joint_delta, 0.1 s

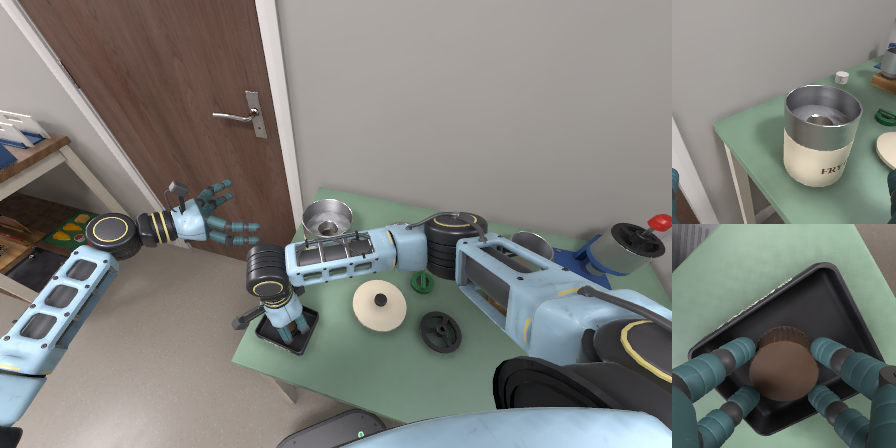R joints 59 17 -88 99 60 -88 65, 370 7 42, -1 -1 -100, 96 29 -1, 35, tips 19 -26 130, 19 25 130, -19 25 130, -19 -25 130. L joints 39 34 -41 84 113 -50 23, 569 37 219, 25 -94 -25, -97 -26 1, 112, tips 19 80 122, 19 -79 122, -19 -80 122, -19 80 122. Torso joints 718. Base. Head -19 49. Camera 127 -24 635, 62 -21 -76, -32 -95 0

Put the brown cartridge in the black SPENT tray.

R511526522538512472540516t500492500i500509500m500509501r500492501 L500500500501500501501500t500500500i500501500m500501500r500500500 B500500500
